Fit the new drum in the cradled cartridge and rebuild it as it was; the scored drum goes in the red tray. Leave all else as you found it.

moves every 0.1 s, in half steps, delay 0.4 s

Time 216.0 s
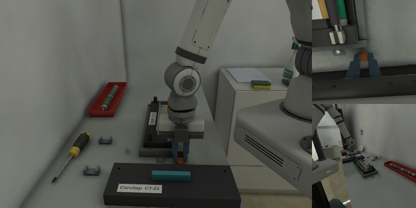C525 R513605375500600500600500493015e555464386

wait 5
R500482500
R500458500
R500428502
R498414509
R483426536
R470452563
R465486568
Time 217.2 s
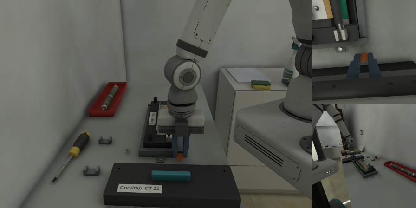C525 R513599375500600500600500493015e558462387

R473510557502502500500
R484522532
R494520511
R500512500
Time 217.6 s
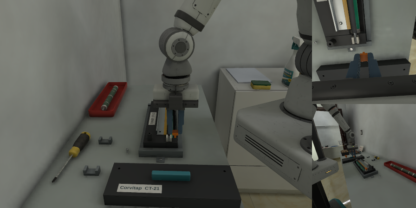C525 R508586384500600499600500493015e567455393

hold
hold
hold
R500502500
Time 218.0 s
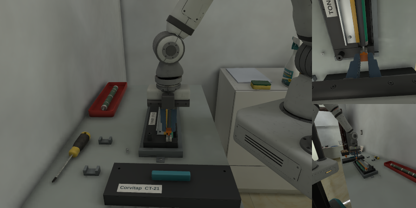C525 R506590390500600500600500492015e563457396

R500506500
R500510500
R500512500
R500512500
R500512500
R500510500
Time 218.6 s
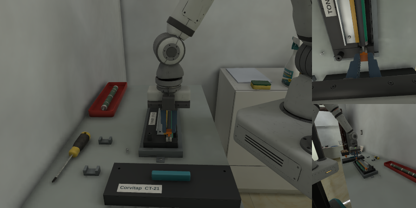C525 R506591390500600500600500492015e562458396

R500510500
R500500500
hold
hold
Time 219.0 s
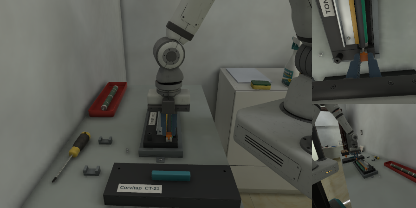C525 R506593390500600500600500492015e560459396

hold
hold
hold
R500500500500500500513
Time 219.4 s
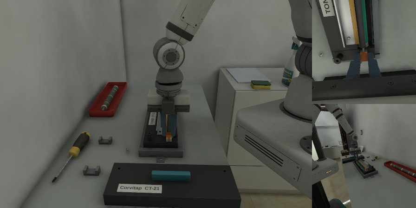C525 R506593390500600500600500492015e560459396

hold
hold
hold
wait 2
R500492500
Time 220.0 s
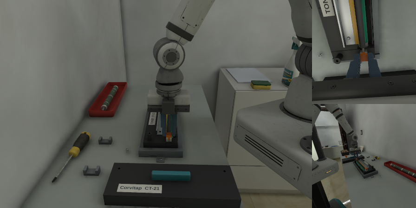C525 R506593390500600500600500492019e560459396

R500476500
R501468484500518500500
R499476453500556500503
R497488427500588500500
R497496415500602500500
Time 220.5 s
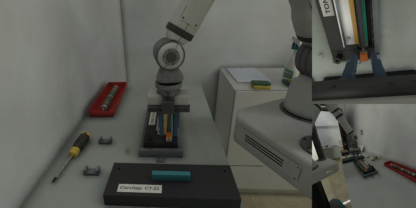C525 R506593390500600500600500492028e560459396

R499498414500604500500
R499500414500606500500
R497502415500606500500
R497504415498604500500
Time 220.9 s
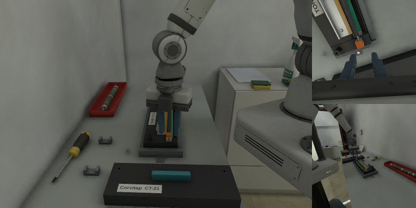C525 R505588381500600500591500458031e564457392

R498508429498588500500
R499518455498556498500
R500520480500528498500
R499512494500510500500
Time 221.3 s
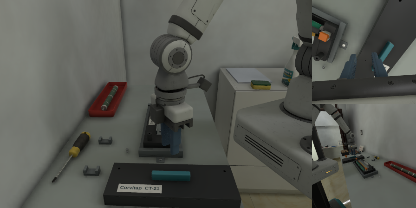C525 R505588363500600501538501407031e563459383

hold
R500498502
hold
hold
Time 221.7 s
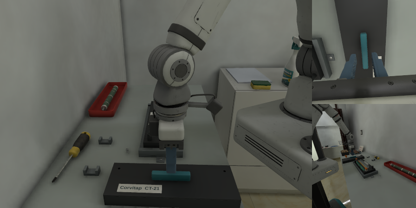C525 R505591353500600500496500400031e561462378

R500516500
R500532500
R500538500
R502532500
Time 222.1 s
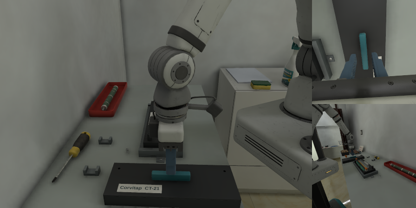C525 R505591353500600500493500400031e560462378

R502518500
hold
hold
R500500500500500500469
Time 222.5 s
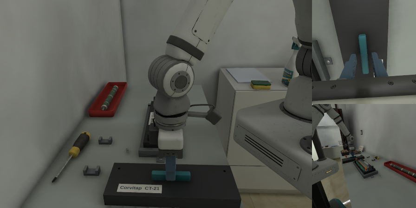C525 R504597353500600500493500400031e557465376

hold
hold
hold
hold
hold
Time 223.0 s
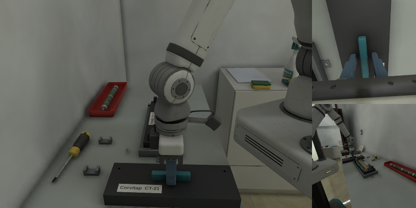C525 R505599353500600500493500400031e556466376

hold
hold
R500480500
R500456500
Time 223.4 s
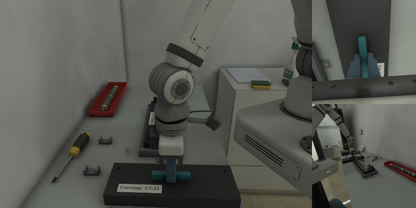C525 R505599352500600500493500400014e556466375

R500420502
R500398508500494500500
R498406541500474500500
R498432580500450500500
R494464611500430500500
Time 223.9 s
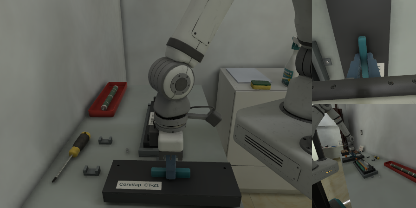C525 R504597352500600500493500400013e558464377

R495486624500422500500
R495498627500418500500
R496502629500418500500
R494502630502416502500
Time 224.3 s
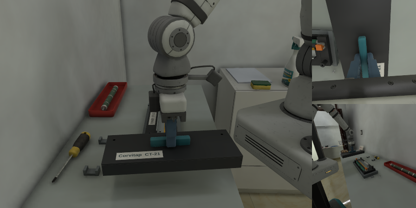C525 R505578358500600500506500400013e569455385

R494500630502416502500
R495500627502418502500
R495504624500422500500
R496518599500438500500
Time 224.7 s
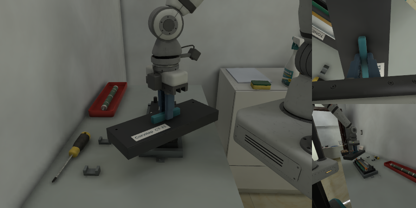C525 R503575387500600499564499423013e571453396

R496532570502456500500
R497542535502476502500
R498544513
R500536502
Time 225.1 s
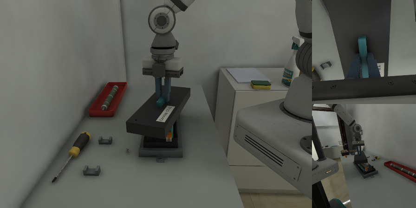C525 R503575413500600499596500472013e571453406

R502524500
R500512500
hold
hold
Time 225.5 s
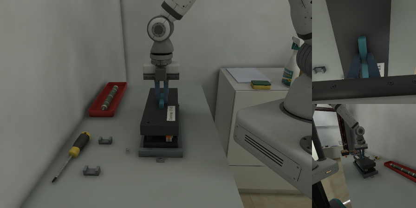C525 R502583423500600500600500492013e565456411

hold
hold
R502502498
R502508498
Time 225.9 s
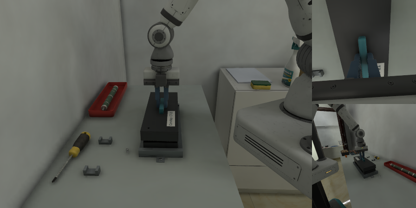C525 R502587423500600500600500492013e563458411

R500512500
R500512500
R500510500
R502514498
R500500500500500500500
hold
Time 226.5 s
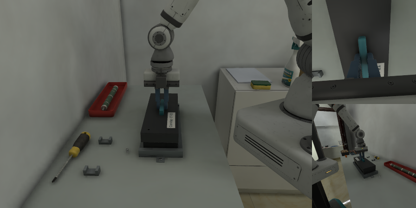C525 R502588423500600500600500492013e562458412

hold
hold
hold
hold
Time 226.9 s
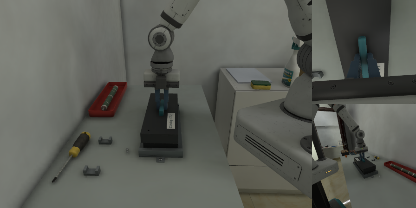C525 R502589423499600500600501492013e562458412

R502492498500500498500
R502486498
hold
R500494500
hold
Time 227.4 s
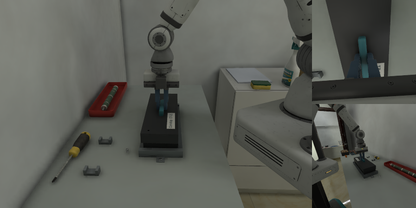C525 R502589423499600500600501492013e562459412

hold
R500500500
R500504500
R502508500
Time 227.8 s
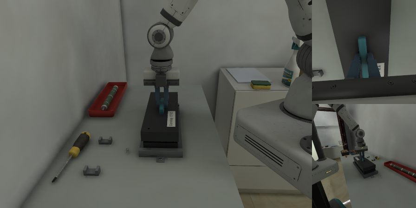C525 R502587423500600500600500492013e563458411

R502510500
R500510500
R500512500
R500514500
R500500500500500500500
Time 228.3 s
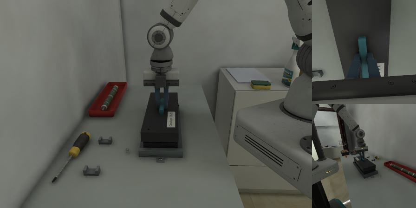C525 R502588423500600500600500492013e562458411

hold
hold
hold
hold
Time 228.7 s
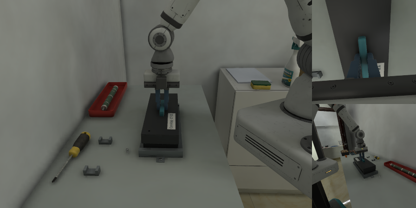C525 R502589423500600501600500493013e561459411

hold
R500490498498502500500
R500484498
hold
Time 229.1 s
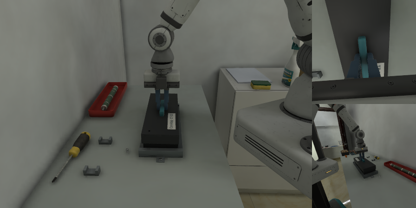C525 R502589423500600501600500492013e561459411

hold
hold
hold
R500502500500498500500
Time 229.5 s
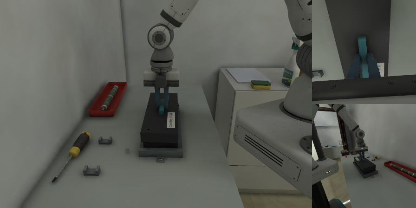C525 R502587422500600500600500492013e562458411

R500506500
R500510500
R500512500
R500512498
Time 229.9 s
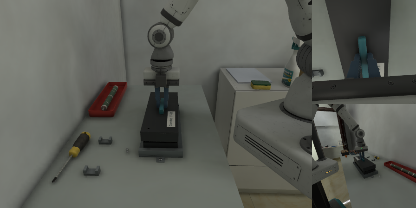C525 R502587422500600500600500492013e563458411

R500512498
R500512498
R500500500500500500500
hold
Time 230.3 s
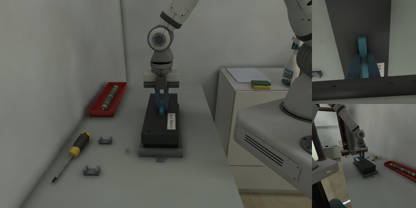C525 R502589423500600501600500493013e561459411

hold
hold
hold
hold
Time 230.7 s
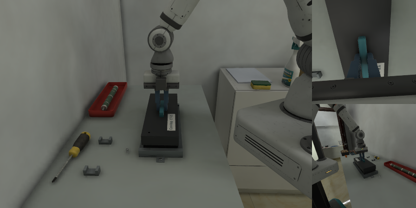C525 R502589422500600501600500493013e561459411

R500500500498500500500
R500504500
R500508500
R500512500
R500514500
R498500500500500500500
R500500500
hold
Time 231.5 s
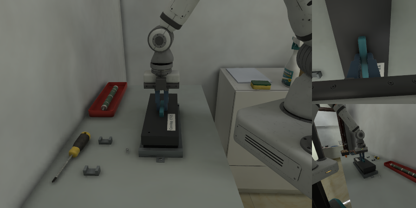C525 R502589422500600501600500493013e561459411

hold
hold
hold
R500498500498500500500
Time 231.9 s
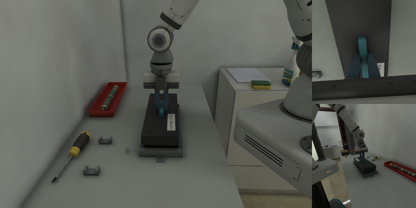C525 R502589422500600501600500493013e561459411

R500490500
R500482500
R500484500
hold
hold
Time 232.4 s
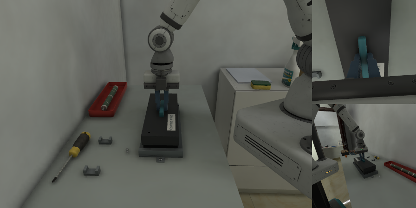C525 R502589422500600501600500493013e561459411

hold
hold
R502502500500502500500
R502506502
